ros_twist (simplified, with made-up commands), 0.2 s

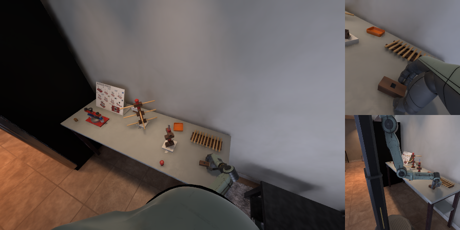R 550 -90 32, -5 29 -96, 98 18 0, 43, tips 19 25 148, 31 87 150, 8 88 150, -14 48 79. Base. Head 23 46. Camera 104 32 968, 64 27 -72, 39 -92 0

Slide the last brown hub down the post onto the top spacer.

twist: {linear: {x: 0.000, y: 0.017, z: -0.037}, angular: {x: 0.00, y: 0.00, z: 0.00}}
gripper: {position: 0.035}
thumb: {thumb_x: 0.000, thumb_y: 0.006, thumb_z: 0.000}
index: {index_x: 0.000, index_y: -0.007, index_z: 0.000}
middle: {middle_x: 0.000, middle_y: -0.008, middle_z: 0.000}
ring: {ring_x: 0.000, ring_y: 0.000, ring_z: 0.000}
cmd_vel: {linear: {x: 0.000, y: 0.000}, angular: {z: 0.00}}
head: {pan: 0.00, tilt: 0.00}
